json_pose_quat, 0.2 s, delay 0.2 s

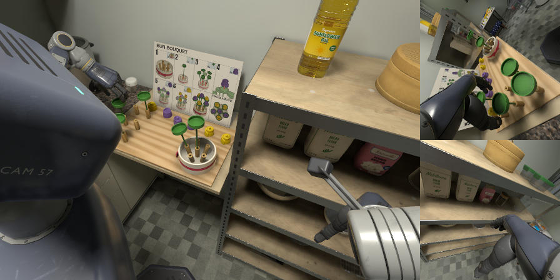R 422 -240 285, 9 14 -99, 98 -18 7, 96, tips 15 -12 123, 21 106 124, 4 106 125, -13 107 122, -28 104 102. L 306 600 172, 28 14 -95, -44 90 0, 65, tips 15 -7 124, 24 -87 125, 7 -87 125, -10 -40 66, -21 -39 59. Base. Camera 97 -196 699, 47 50 -72, 75 -66 3
{"right": {"position": [0.422, -0.240, 0.285], "rotation": [0.026, -0.764, -0.640, -0.082], "gripper": 0.096, "thumb": [0.015, -0.012, 0.123], "index": [0.021, 0.106, 0.124], "middle": [0.004, 0.106, 0.125], "ring": [-0.013, 0.107, 0.122], "little": [-0.028, 0.104, 0.102]}, "left": {"position": [0.306, 0.600, 0.172], "rotation": [0.153, -0.221, 0.962, 0.036], "gripper": 0.065, "thumb": [0.015, -0.007, 0.124], "index": [0.024, -0.087, 0.125], "middle": [0.007, -0.087, 0.125], "ring": [-0.010, -0.040, 0.066], "little": [-0.021, -0.039, 0.059]}, "base": [0.000, 0.000, 0.000]}

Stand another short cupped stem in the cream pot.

{"right": {"rotation": [0.026, -0.763, -0.640, -0.082]}, "left": {"position": [0.307, 0.599, 0.166], "gripper": 0.058, "thumb": [0.015, -0.013, 0.124], "index": [0.023, -0.084, 0.125], "middle": [0.007, -0.084, 0.125], "ring": [-0.010, -0.040, 0.065], "little": [-0.021, -0.039, 0.058]}}
